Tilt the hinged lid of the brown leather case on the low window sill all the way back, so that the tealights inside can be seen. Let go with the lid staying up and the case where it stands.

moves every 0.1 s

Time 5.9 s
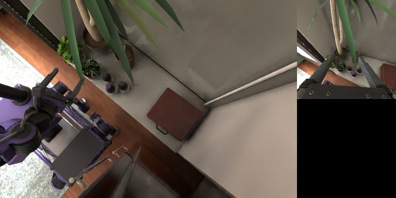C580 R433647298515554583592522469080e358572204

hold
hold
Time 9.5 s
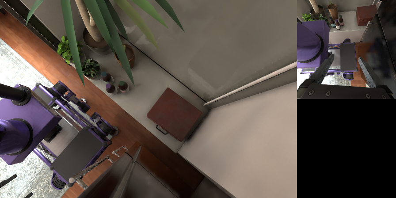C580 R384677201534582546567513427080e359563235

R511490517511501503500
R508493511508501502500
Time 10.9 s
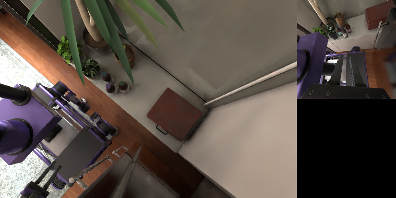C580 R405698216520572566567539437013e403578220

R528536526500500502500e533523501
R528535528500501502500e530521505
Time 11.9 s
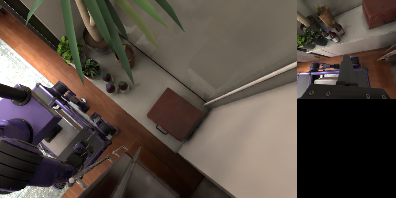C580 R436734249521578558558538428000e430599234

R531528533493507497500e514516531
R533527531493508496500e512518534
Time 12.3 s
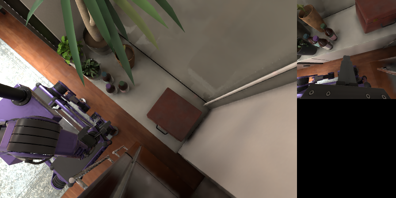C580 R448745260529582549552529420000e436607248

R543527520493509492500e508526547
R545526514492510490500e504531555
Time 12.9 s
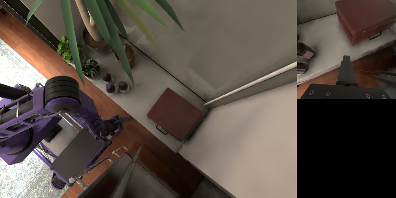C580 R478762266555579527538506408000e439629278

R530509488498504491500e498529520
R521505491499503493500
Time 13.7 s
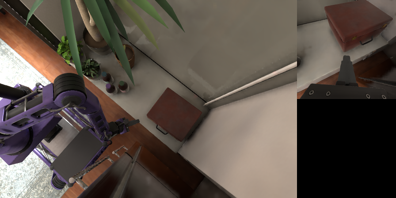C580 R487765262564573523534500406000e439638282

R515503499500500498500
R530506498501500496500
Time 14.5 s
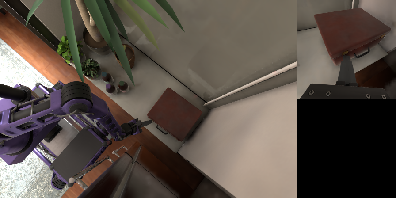C580 R507768262570567525534500406000e442644277

R501492501501500499500
R501490501501500498500
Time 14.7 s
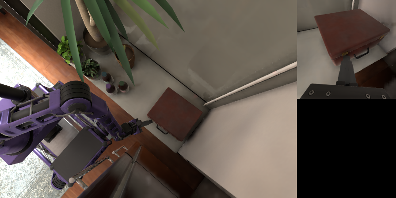C580 R507766262570567525534500406000e442643278

R501488501501500498500
R501485502501500497500
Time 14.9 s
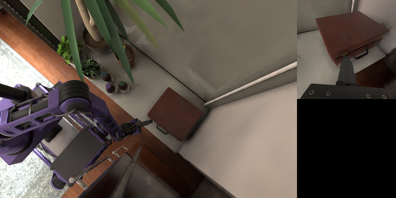C580 R507763262571566525534500406000e441642278

R502482503501500496500
R502479504502500496500
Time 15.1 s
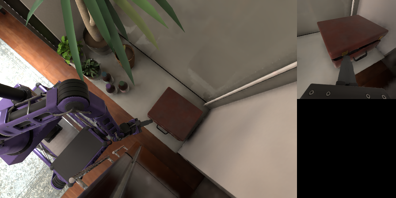C580 R508760262573564526534499406000e441639278

R503475504502499496500
R505470505502499495500
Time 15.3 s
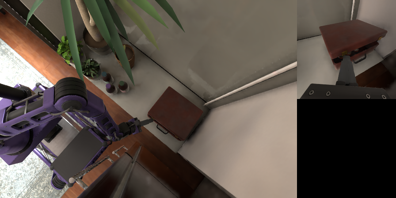C580 R508755263574561527534500406000e440636279

R507467508502499494500
R509465511503498494500
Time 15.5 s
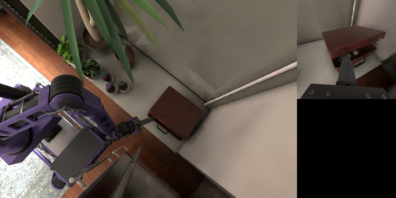C580 R510748265576558528535500406000e439631279

R511464514503497494500
R513464517503496494500
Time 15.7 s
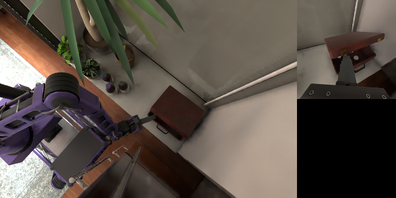C580 R512740268578554531537500407000e437627280

R515465519503495494500
R517467521502495494500
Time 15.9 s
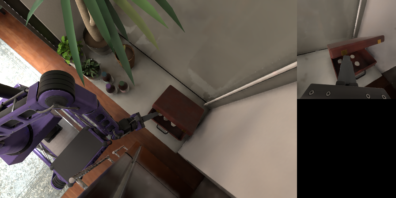C580 R515732272579550535541500409000e436623280

R518469523502495494500
R520470525503495495500
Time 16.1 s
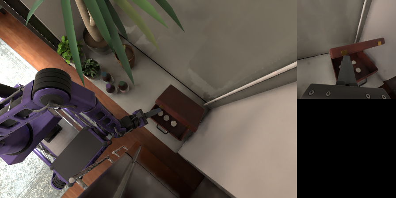C580 R518727275580547538543499410000e434620280

R521473527503495495500
R522476530503495495500
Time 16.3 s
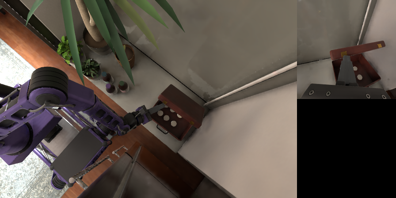C580 R522721280580544542546500411000e433618280

R522481531502496496500
R523484532502496497500
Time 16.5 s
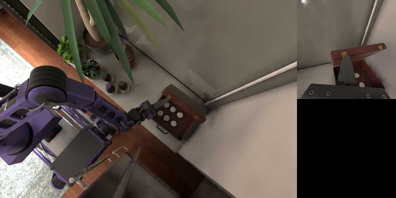C580 R527716287580540545550500413000e433617281

R524487532502497497500
R523491531502498498500
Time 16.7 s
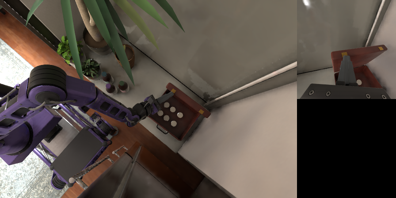C580 R534712295579537548552500415000e433618282

R521495529501499498500
R519497526
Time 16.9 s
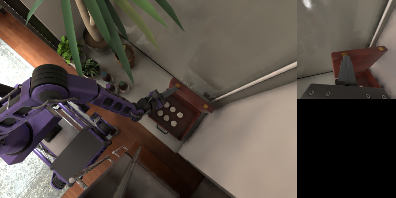C580 R539711302579536550553500415000e433620283

R516499522501500499500
R514499517
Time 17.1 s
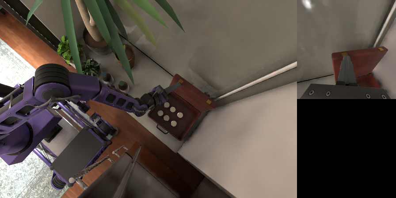C580 R542711306579535550553500415000e433623284

R510500512
R506500508
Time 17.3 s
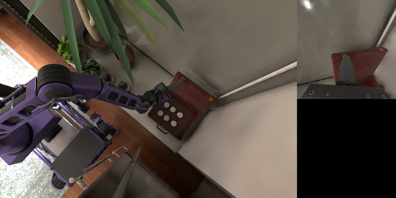C580 R545711309579535550553500415000e434625285

R502500504
hold
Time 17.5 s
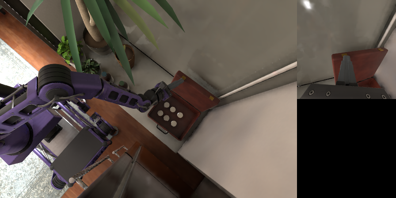C580 R546711310580534550553500415000e434625285

hold
R493500495
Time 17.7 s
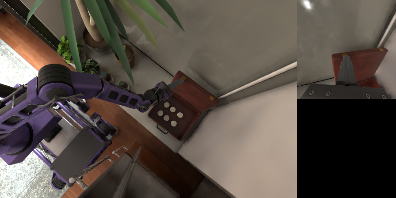C580 R546711310580534550553500415000e434625285

R485501490500500500540
R475501484500500499540
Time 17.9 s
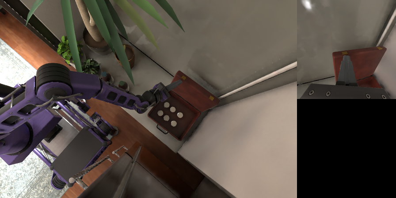C580 R542711308580534550553500415000e433623285

R468502479500500500540
R464502476500500500540
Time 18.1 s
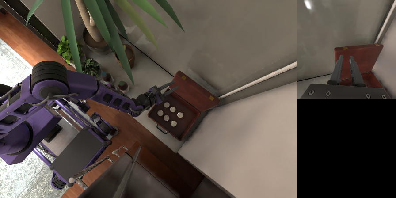C580 R536711304580534550553500415028e432620285

R463502476500500500540e495484495
R463504476500500500538
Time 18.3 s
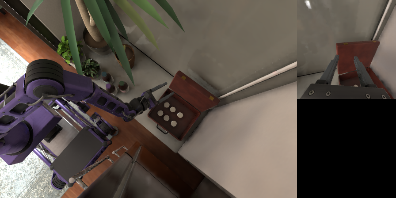C580 R527712299580534549553500415057e430616285

R465504476
R471504481
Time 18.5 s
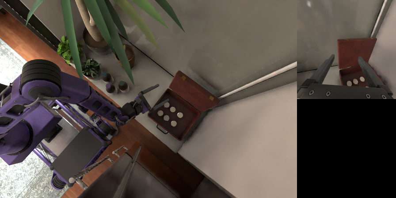C580 R520712294580534549552500415080e430614284

R479503487
R489502494
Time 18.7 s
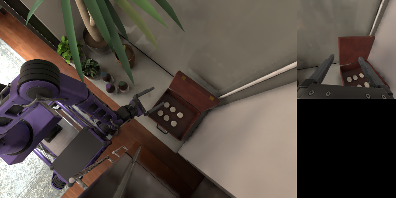C580 R516713291580534549552500415080e429613283

R497501498
hold
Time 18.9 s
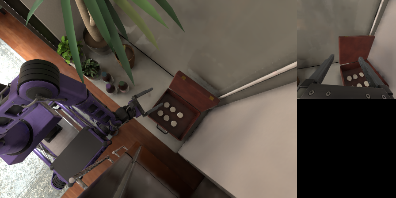C580 R514713290580534549553500415080e429613283

hold
hold
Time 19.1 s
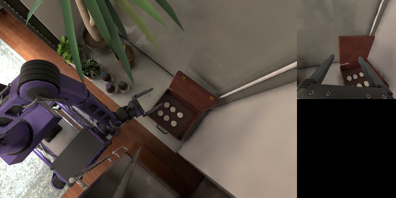C580 R514713290580534549553500415080e429613283

hold
hold
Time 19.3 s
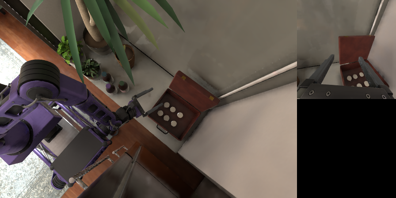C580 R514713290580534549553500415080e429613283

hold
hold
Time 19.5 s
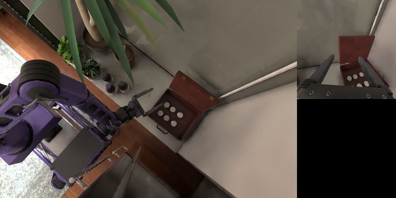C580 R514713290580534549553500415080e429613283

hold
hold
